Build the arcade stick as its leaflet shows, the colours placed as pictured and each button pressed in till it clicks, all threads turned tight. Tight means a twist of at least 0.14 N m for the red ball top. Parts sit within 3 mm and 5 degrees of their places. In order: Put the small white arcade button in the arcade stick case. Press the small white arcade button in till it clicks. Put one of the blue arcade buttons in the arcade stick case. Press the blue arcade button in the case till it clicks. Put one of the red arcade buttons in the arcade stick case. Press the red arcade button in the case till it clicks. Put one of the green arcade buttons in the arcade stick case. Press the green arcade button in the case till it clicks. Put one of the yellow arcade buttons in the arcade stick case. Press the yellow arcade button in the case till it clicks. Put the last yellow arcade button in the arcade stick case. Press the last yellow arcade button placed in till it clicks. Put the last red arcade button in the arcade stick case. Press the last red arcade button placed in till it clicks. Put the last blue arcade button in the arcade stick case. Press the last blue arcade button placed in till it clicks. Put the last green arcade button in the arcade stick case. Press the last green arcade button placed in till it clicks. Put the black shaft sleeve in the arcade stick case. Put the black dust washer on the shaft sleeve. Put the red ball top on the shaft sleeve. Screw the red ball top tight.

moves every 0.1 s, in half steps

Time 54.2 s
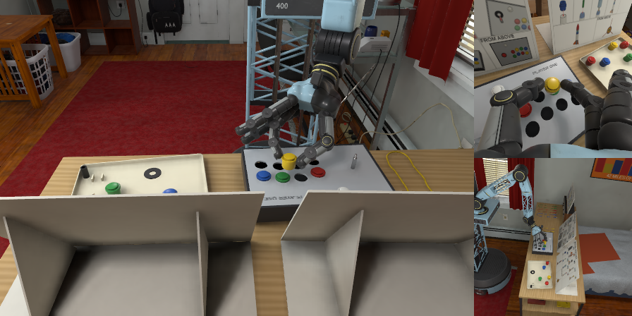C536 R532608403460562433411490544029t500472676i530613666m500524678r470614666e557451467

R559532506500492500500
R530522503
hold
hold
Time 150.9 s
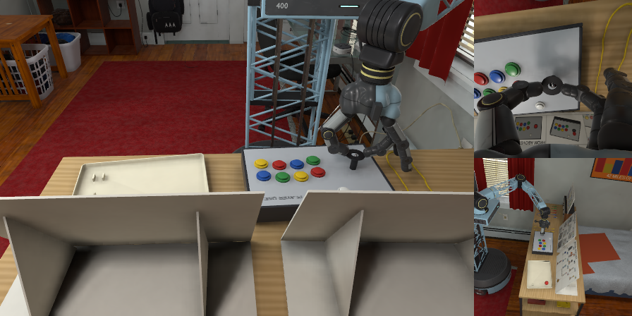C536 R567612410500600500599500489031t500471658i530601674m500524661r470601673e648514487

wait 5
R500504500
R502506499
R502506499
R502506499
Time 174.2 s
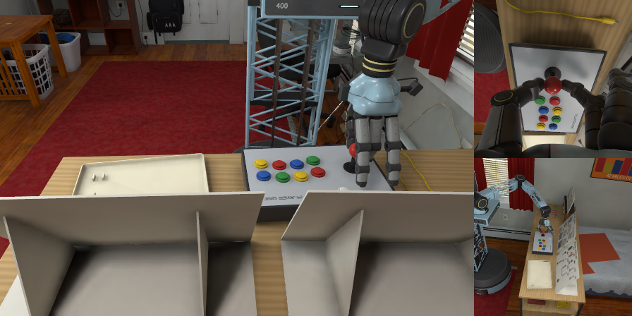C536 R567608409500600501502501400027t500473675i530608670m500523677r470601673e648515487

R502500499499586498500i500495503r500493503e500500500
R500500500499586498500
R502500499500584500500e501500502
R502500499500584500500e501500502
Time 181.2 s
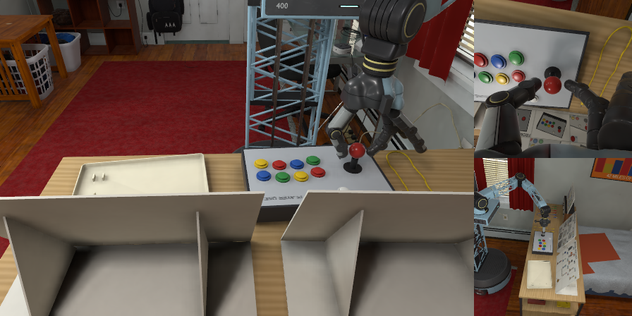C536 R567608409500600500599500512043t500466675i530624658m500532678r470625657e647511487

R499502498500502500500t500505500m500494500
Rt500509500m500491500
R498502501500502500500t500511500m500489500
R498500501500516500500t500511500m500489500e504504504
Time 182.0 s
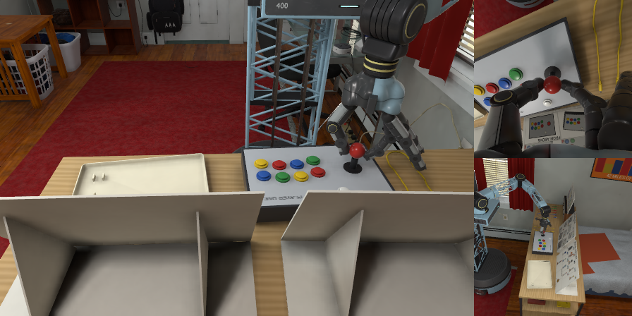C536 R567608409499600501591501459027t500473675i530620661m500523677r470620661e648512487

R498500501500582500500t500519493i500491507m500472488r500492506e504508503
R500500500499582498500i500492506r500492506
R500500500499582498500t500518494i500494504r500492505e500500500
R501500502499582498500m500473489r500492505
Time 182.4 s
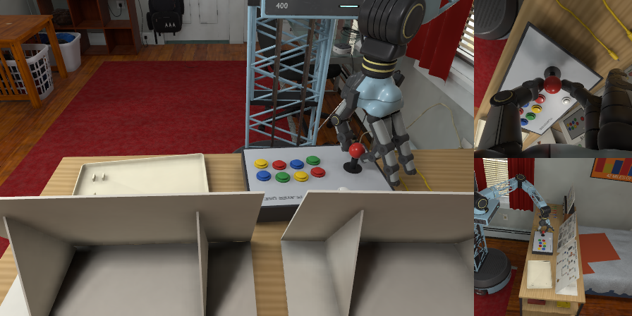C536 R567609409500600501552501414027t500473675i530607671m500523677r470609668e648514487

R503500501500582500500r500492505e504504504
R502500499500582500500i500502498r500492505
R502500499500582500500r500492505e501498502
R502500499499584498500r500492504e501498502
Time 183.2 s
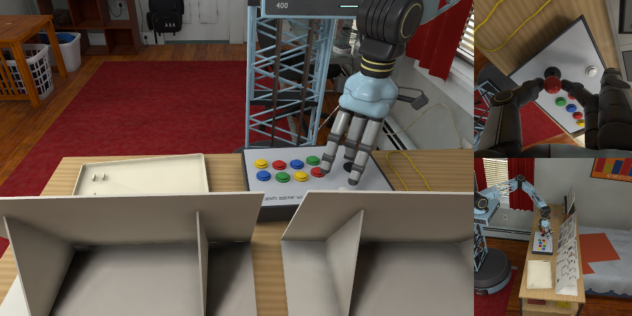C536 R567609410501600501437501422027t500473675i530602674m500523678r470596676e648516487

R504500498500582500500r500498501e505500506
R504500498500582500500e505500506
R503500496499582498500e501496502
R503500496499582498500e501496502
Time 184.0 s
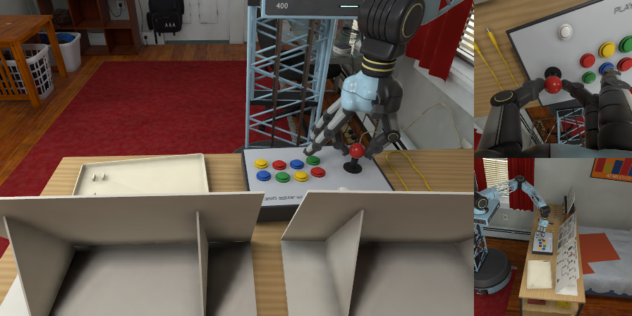C536 R567609410500600500405500532027t500473675i530602674m500523678r470594677e649518488

R500502496499582498500e500498500
R500500496499582498500e500498500
R500500496500582500500
R500502496498582501500e501500502
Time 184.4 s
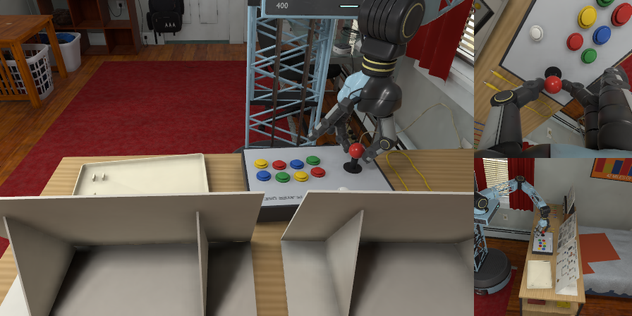C536 R567609410500600500441500580027t500474675i530602674m500523678r470594677e649519488

R498502496497582499500e501498502
R498500496499582498500e500500500
R498500496500582500500
R498502496500582500500e500500500
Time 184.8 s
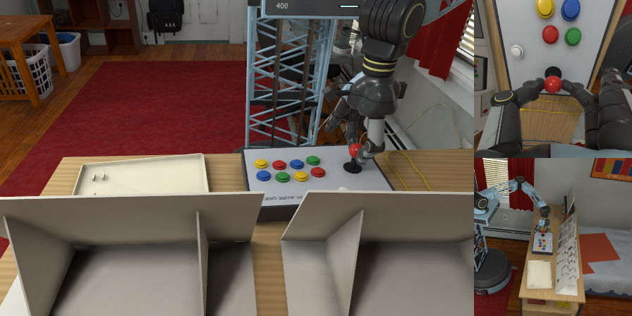C536 R568609410500600500497500600027t500474675i530602674m500523678r470594677e649520488

R499502498498580501500
R497502499500558500500e500500500
hold
hold
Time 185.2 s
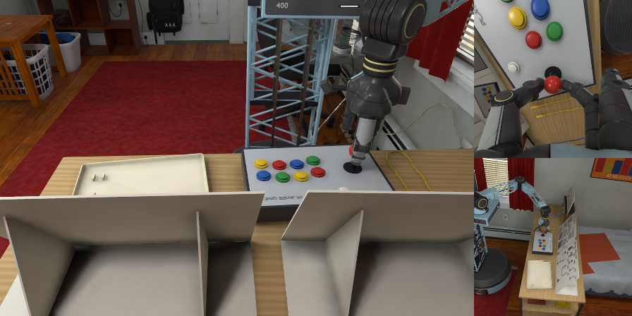C536 R568609409500600500530500595027t500474675i530602674m500523678r470594677e650521488

R497500499498500501500
hold
hold
Rt500516495i500506497m500474490
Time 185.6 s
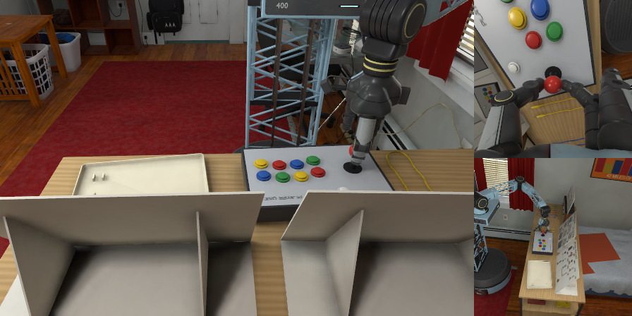C536 R568609410500600500531500595027t500474675i530602674m500523678r470594677e650521489

Rt500507498i500503499m500488496
R497502499500500500500t500499500i500499500m500499500
R497502499500496500500i500497502m500501500
R497502499500466500500t500499500
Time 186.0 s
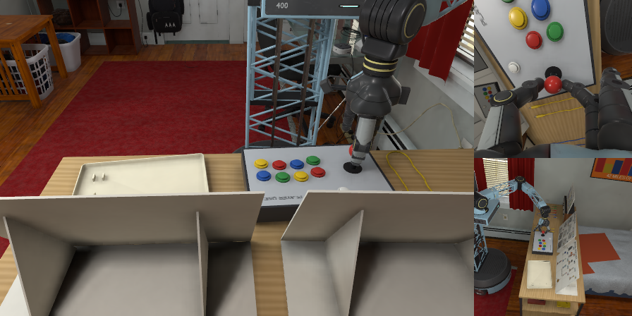C536 R567609409500600500528500596031t500472675i530600675m500526678r470594677e650520488

R498502501498434501500e502490504
R498502501498420501500t500498500i500506497m500502500r500506497e501498502
R500502500500418500500t500493500i500508495m500506500r500510495
R500502500500418500500t500492500i500513491m500507499r500517491e496488497
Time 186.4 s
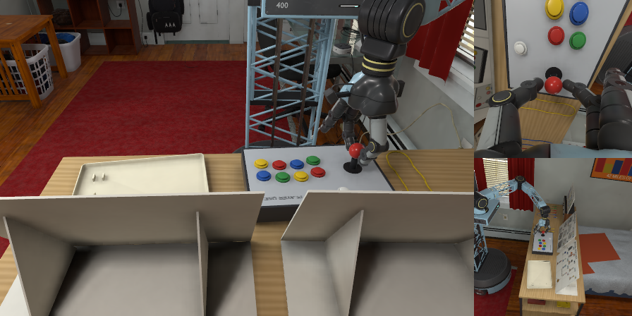C536 R567609409500600499471501596039t500468676i530606671m500530678r470602673e649519488

R500502500500418500500t500495500i500516488m500504499r500516490e501494502
R500502500500418500500t500499500i500512491m500501500r500516489
R500502500500418500500i500507495r500513490e500494500
R498502501500418500500i500505496r500509493
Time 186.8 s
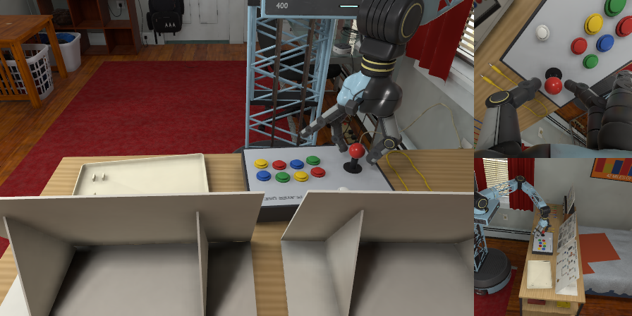C536 R567609409501600500426501568044t500465676i530618663m500532678r470620661e649519488

R500502500501418502500i500506495r500505496e501494502
R500502500500418500500i500506495e501492502
R500502500500418500500
R500500500500418500500r500501499e501490502
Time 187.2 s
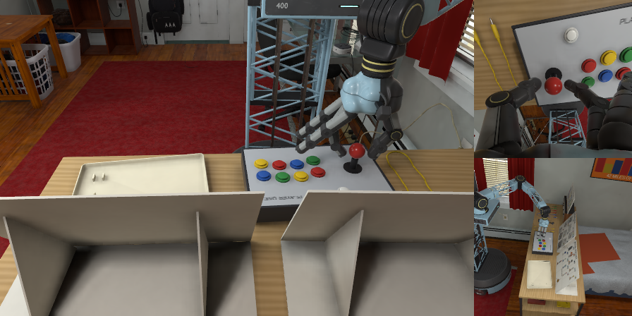C536 R567609409501600500400501506044t500465676i530624657m500532678r470623658e649518488

R499500498500418500500
R499502498500418500500e500496500
R497502499500418500500r500502498
R498502501500418500500e501494502
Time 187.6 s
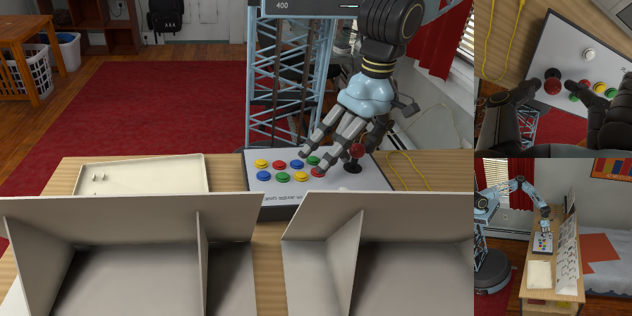C536 R567609409501600500415501447044t500465676i530625657m500532678r470623659e648517487

R500500500500420500500
R498502501500420500500e501494502
R498502501500418500500
R498504501501418502500r500503497e501494502
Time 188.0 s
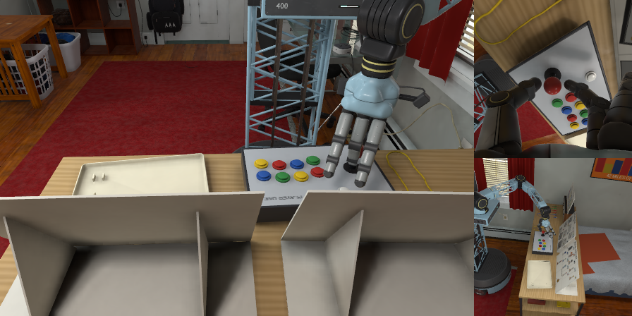C536 R567609409501600501460501408044t500465676i530625657m500532678r470623659e648516487

R500502500498418501500e501496502
R500502500500418500500
R500502500500418500500e497488499
R500502500501418502500
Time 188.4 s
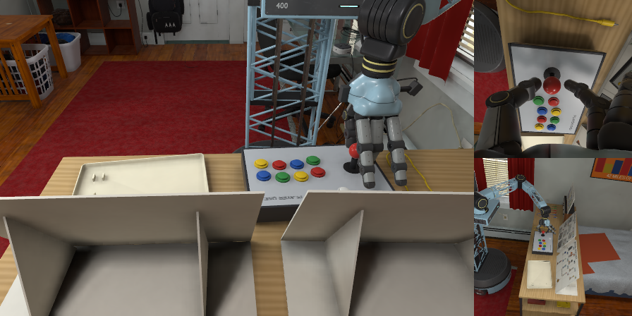C536 R567609409500600501519501402044t500465676i530625657m500532678r470622659e648515487

R500502500501418502500e502492504
R500500500500420500500e501492502
R498502501500420500500e501494502
R498502501500418500500
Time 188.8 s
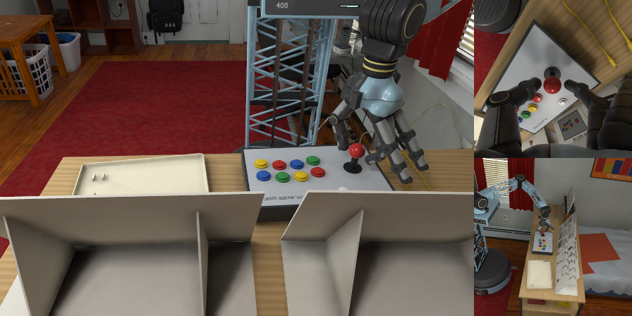C536 R567609409500600501571501430044t500465676i530625657m500532678r470622659e648515487

R500502500500418500500e498486501
R499502498500418500500e502490504
R500502500501418502500e502492504
R500502500501418502500e502490504
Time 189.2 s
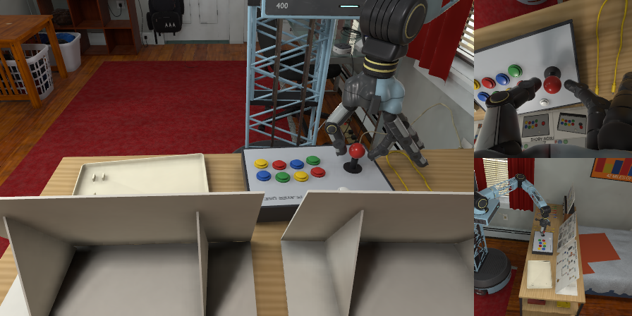C536 R567609409499600501599501484044t500465676i530625657m500532678r470622659e648513487

R498502501500428500500
R498502501500458500500
hold
hold
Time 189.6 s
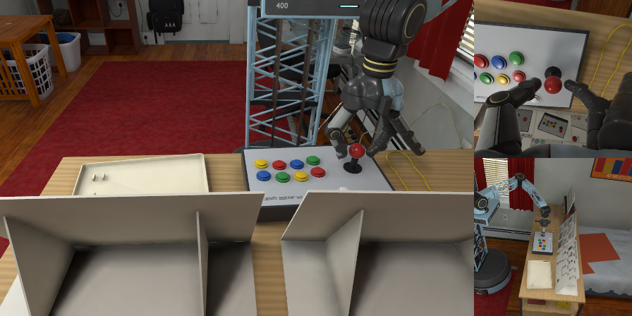C536 R567609409499600501599501510044t500465676i530625657m500532678r470622659e647511487

Rm500499500r500502498
R500500500500502500500t500504500m500496500
Rt500507500m500492500
R500502500500508500500t500510500m500490500r500503497e504502504
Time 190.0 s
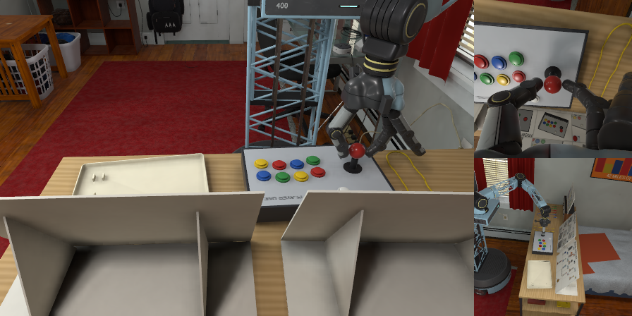C536 R567608409499600501600501509034t500470676i530625657m500527678r470621660e648511487

R500502500500536500500t500511500m500489500e504504504
R500502500499566498500t500499500m500499499e500502500
R500504500499580498500t500506497i500498502m500489495r500502498e500502500
R500504500500582500500t500514495i500494505m500478491r500498501e500502500
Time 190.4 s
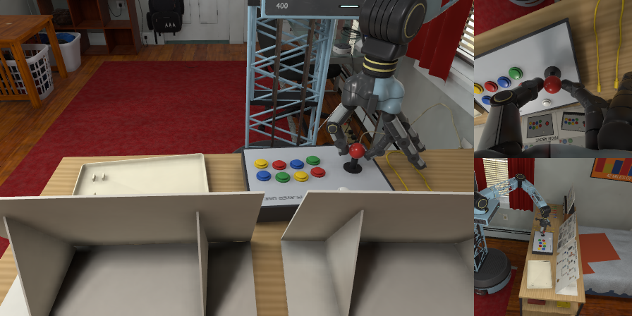C536 R567609409500600500593501462029t500472676i530624658m500524678r470620661e648513487

R500502500500582500500t500519493i500492507m500472488r500494504e500502500
R500500500499582498500i500492506r500493505e500500500
R500500500499582498500t500519493i500492506m500473489r500496503e500500500
R500500500500582500500i500492506r500499501e500502500
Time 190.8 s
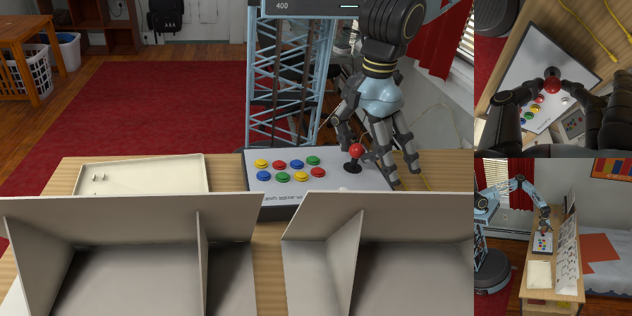C536 R567609409500600501555501416028t500472675i530614666m500523677r470608671e648515487

R501500502500582500500i500492505r500501499
R503500501499582498500i500492505r500501499e501498502
R503500501499582498500
R502500499500582500500i500493504r500502499e504502504
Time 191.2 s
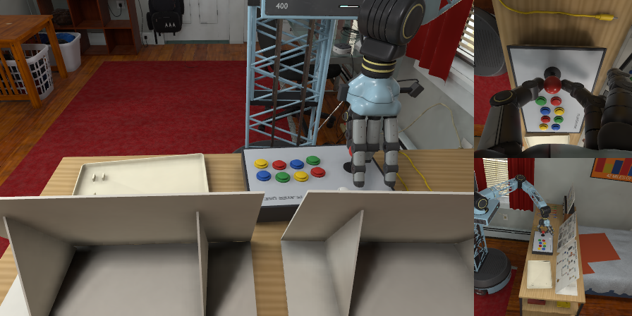C536 R567609409500600501497501400028t500472675i530605671m500523677r470604673e648516487

R502500499500582500500e504502504
R502500499499582498500e504500504
R502500499499582498500i500497501
R504500498499582498500e501496502
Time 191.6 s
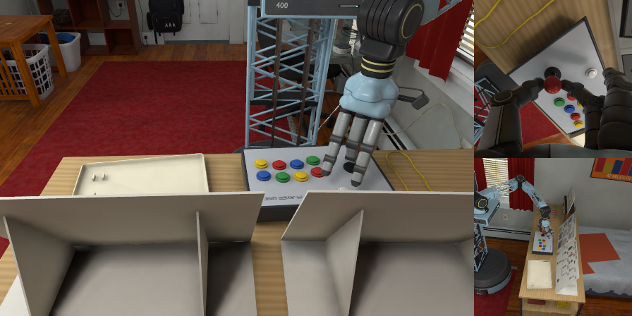C536 R567609410500600501441501420028t500472675i530599675m500523677r470607671e648517487

R504500498500582500500i500497501
R504500498500582500500i500496502e501500502
R504500498499582498500e501498502
R503500496497580499500e501500502
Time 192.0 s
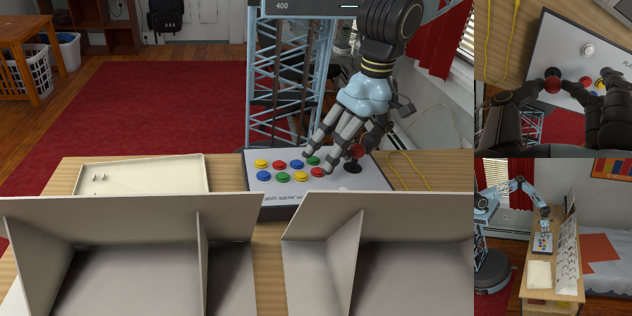C536 R567609410501600500405501468028t500473675i530595676m500524677r470607671e649518487

R503500496499580498500e501496502
R503500496500582500500e501496502
R503500496500582500500e501496502
R503500496499582498500e501496502
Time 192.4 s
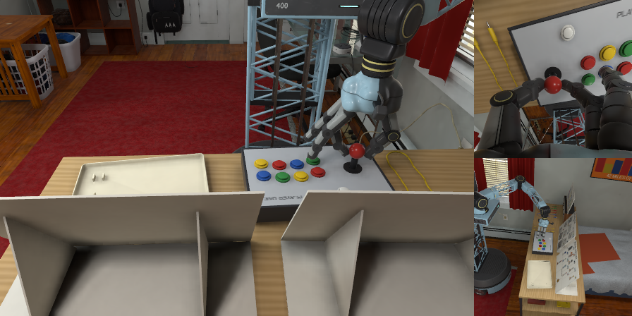C536 R567609410500600500404500527028t500473675i530595677m500524678r470607671e649519488

R503500496499582498500e501496502
R501500497499582498500e501496502
R501500497498582501500
R501500497498582501500e501500502
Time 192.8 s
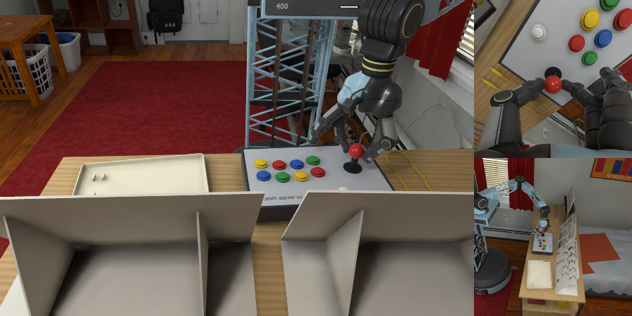C536 R567609410500600500436500577028t500473675i530595677m500524678r470607671e649519488

R501500497499582498500
R501502497499582498500e500498500
R499502498499582498500e500502500
R499500498500582500500
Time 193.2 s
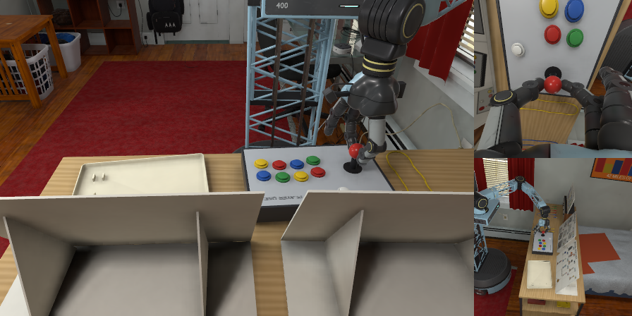C536 R568609410500600500492500600028t500473675i530595677m500524677r470607671e650520488

R499500498500582500500e501496502
R499502498498572501500
R499500498498542501500
hold
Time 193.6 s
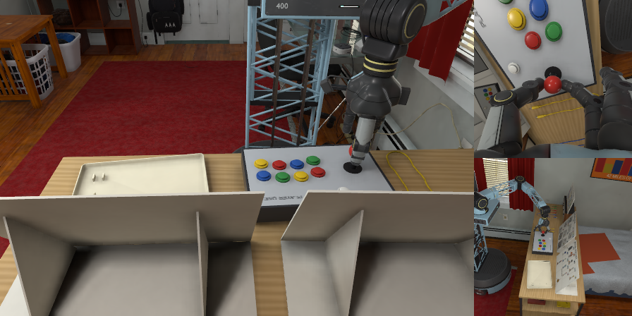C536 R568609410499600500533500594028t500473675i530595677m500524677r470607671e650520489

hold
Rt500516494m500474490
Rt500508498m500488497
R498500501500500500500t500499500m500500501r500501500
R498502501500496500500m500501500e500500500
R500502500500468500500e500502500
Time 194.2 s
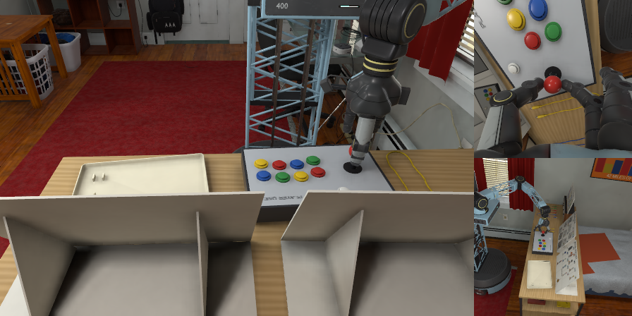C536 R567609410500600500532500595031t500471676i530595677m500525679r470606671e650520488

R500502500498436501500t500500499m500500499r500500501
R498502501498420501500t500498499m500501499r500499501e502490504
R498502501500416500500t500495500i500505497m500506500r500503498e501492502
R499502498500416500500t500494501i500517491m500507500r500509494e500496500
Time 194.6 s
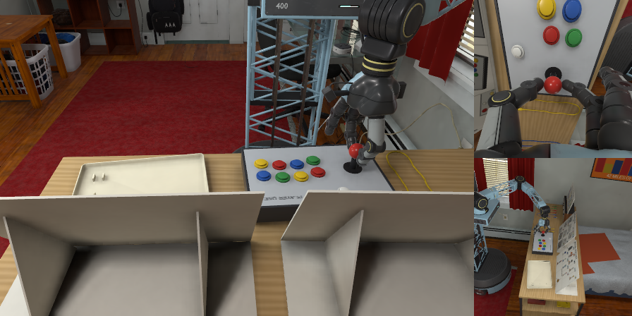C536 R567609410500600499480501598035t500469675i530596676m500528678r470607671e650520489

R499502498500418500500i500519489m500505500r500507495
R500502500500418500500t500498500i500518489m500502500r500512491e500494500
R500502500500418500500i500513490r500508493
R500502500500418500500i500510492r500506495e501492502
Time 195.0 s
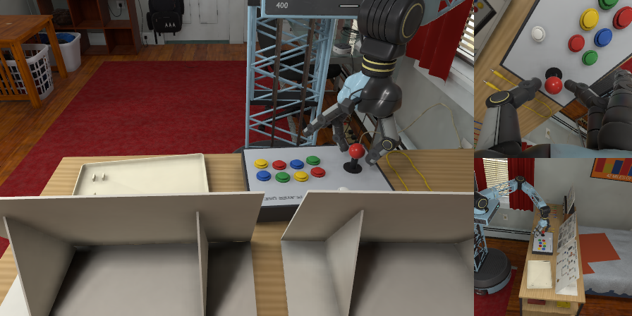C536 R567609409500600499428501569044t500466675i530618663m500533678r470617664e649519488

R498502501500418500500i500506494r500507494
R498502501501418502500i500504497r500506494e501494502
R500500500500420500500e500498500
R500502500500420500500r500502498
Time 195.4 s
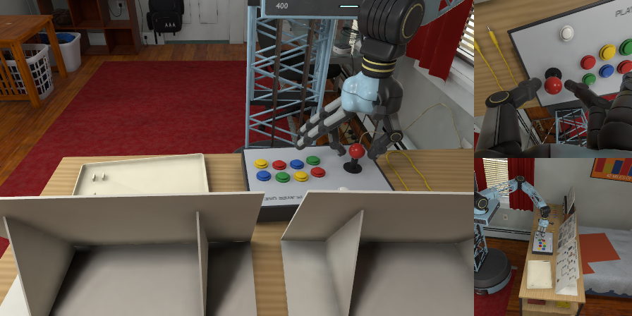C536 R567609409501600500401501516044t500466675i530625657m500533678r470623658e649519488

R499502498500418500500e496488497
R500502500500418500500e501490502
R500500500500418500500e501492502
R500502500500418500500e501490502
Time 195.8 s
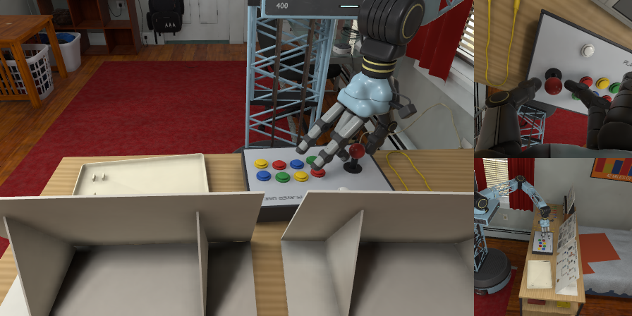C536 R568609409501600500410501456044t500466675i530625657m500533678r470625657e649518488

R497502499500418500500e501490502
R497502499500418500500e501490502
R498502501500418500500e501492502
R500502500501420502500
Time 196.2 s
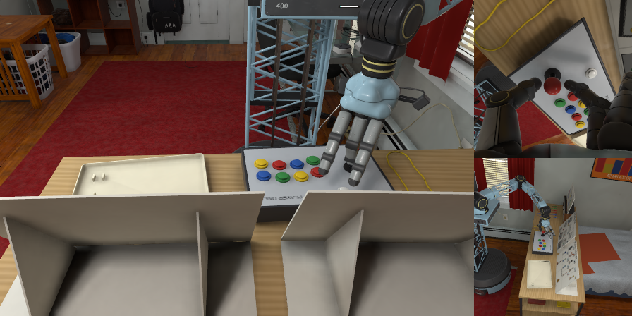C536 R567609409501600500451501413044t500466675i530625657m500533678r470624657e648517487

R500502500501420502500e501492502
R500502500500418500500e501494502
R498502501500418500500
R498502501500418500500e497488499
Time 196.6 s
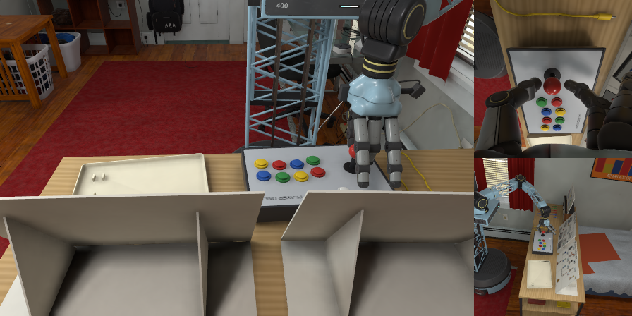C536 R567609409500600501509501400044t500466675i530625657m500533678r470624657e648516487

R498502501500418500500e501492502
R500502500500418500500
R500502500501418502500e502490504
R500502500501420502500e502494504
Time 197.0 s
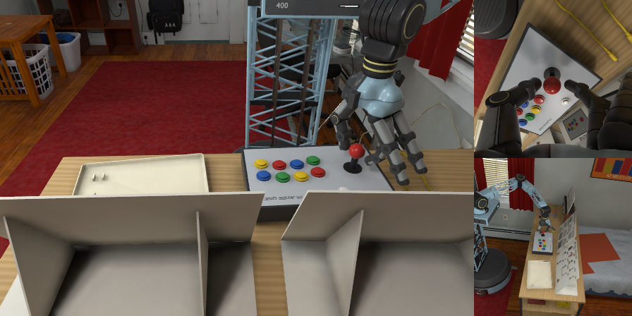C536 R567609409500600501565501424044t500466675i530625657m500533678r470624657e648514487

R500502500500420500500e502492504
R499500498500418500500e497488499
R497502499500418500500e497486499
R500502500500418500500e502488504
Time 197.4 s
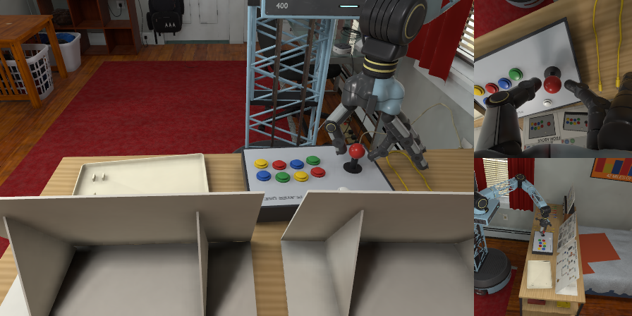C536 R567609409500600501596501474044t500466675i530625657m500533678r470624657e648513487

R498502501500428500500
R498502501500458500500
hold
R500502500
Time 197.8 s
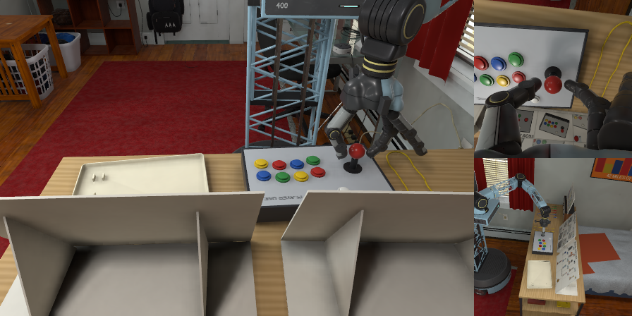C536 R567609409500600500600500508044t500466675i530625657m500533678r470624657e647512487

hold
Rt500501500m500498500
Rt500505500m500495500
R500502500500502500500t500508500m500491500
Rt500511500m500489500
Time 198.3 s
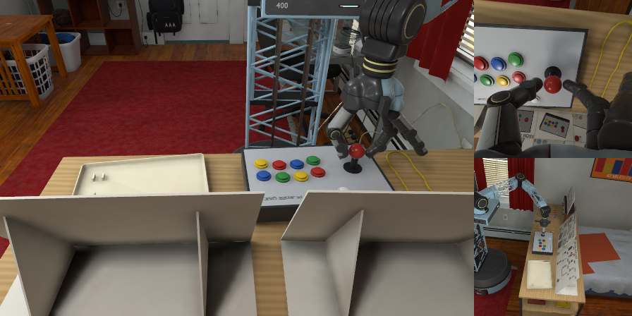C536 R567609409500600500600500507035t500469675i530625657m500528678r470624657e648512487

R500502500500512500500t500511500m500489500e504504504
R500502500500542500500t500503499i500499501m500495498r500499501
R501502502500568500500t500509496i500496504m500484493r500494505e504504504
R501502502500580500500t500516493i500493506m500474488r500493506
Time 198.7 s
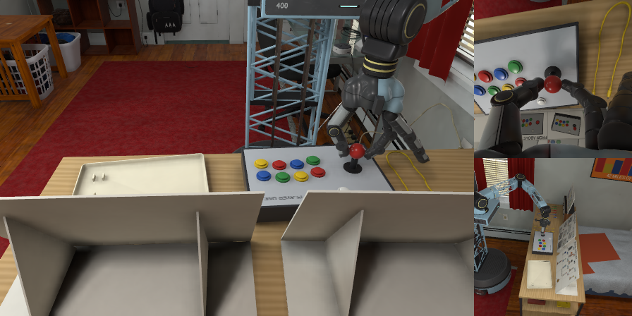C536 R567609409500600501598501479029t500472676i530624658m500524678r470623658e648513487

R500502500500582500500t500518493i500491507m500473488r500492506e504502504
R500500500499584498500t500519493i500491507m500472488r500492506e500502500
R501500502499584498500i500494504r500492506
R503500501499582498500i500497502r500492505e501498502
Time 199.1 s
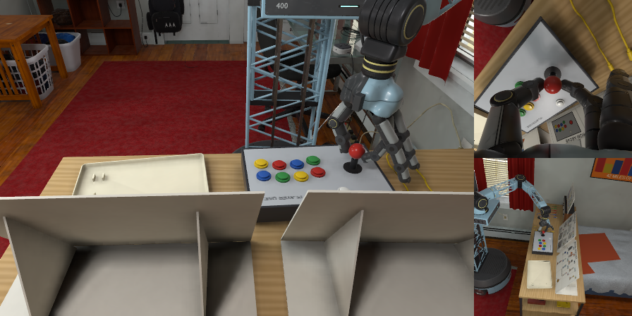C536 R567609409500600501568501427027t500473675i530609670m500523677r470613666e648515487

R502500499500582500500r500492505
R503500501500582500500r500492505e501500502
R503500501499582498500i500502498m500473489r500492505e504502504
R504500498499582498500r500492504
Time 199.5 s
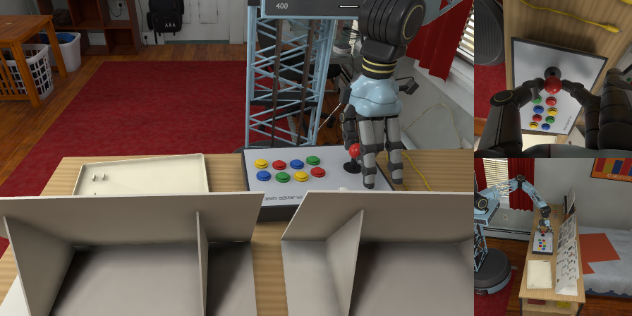C536 R567609409500600501515501401027t500473675i530605672m500523677r470603672e648516487

R504500498499582498500r500493503e501496502
R504500498499582498500r500495502e501498502
R504500498500582500500e504504504
R504500498500582500500
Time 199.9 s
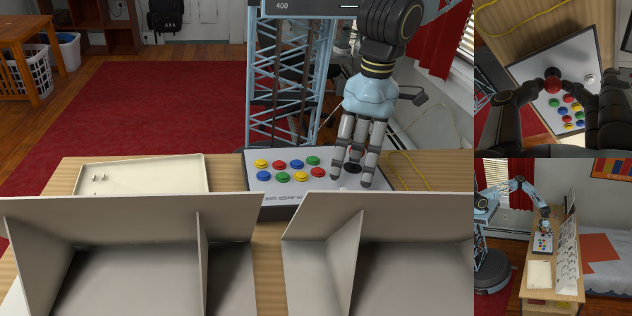C536 R567609410500600501456501410027t500473675i530602674m500523677r470596675e648517487

R504500498499582498500e501496502
R504500498499582498500
R504500496500582500500e501498502
R503500496500582500500e504502504
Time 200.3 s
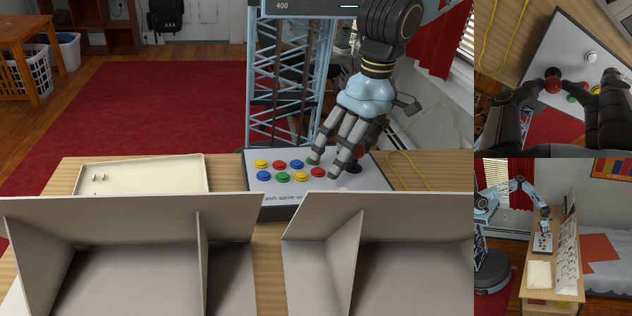C536 R567609410500600501412501452027t500473675i530602674m500523677r470596675e648518487

R503500496497582499500
R503500496497582499500e502494504
R503500496499582498500e501498502
R503500496500582500500e501500502
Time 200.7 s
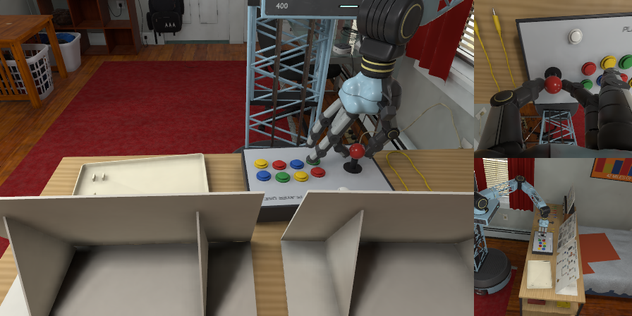C536 R567609410500600500401500510027t500473675i530602674m500523678r470596675e649519488

R503500496499582498500e501494502
R503500496499582498500e501494502
R502500495499582498500e500500500
R500500496500582500500
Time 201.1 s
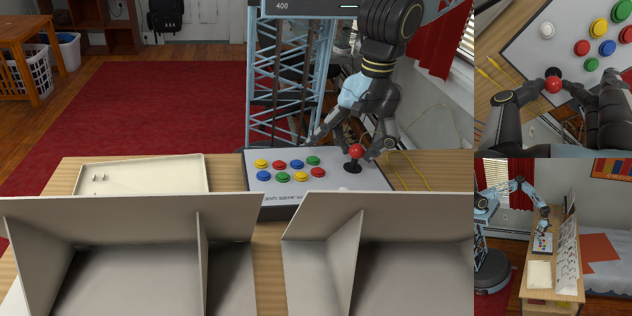C536 R567609410501600500424501565027t500473675i530602674m500524678r470596675e649520488

R501500497500582500500e501496502
R501500497499582498500
R501500497497582499500e501500502
R501500497500582500500
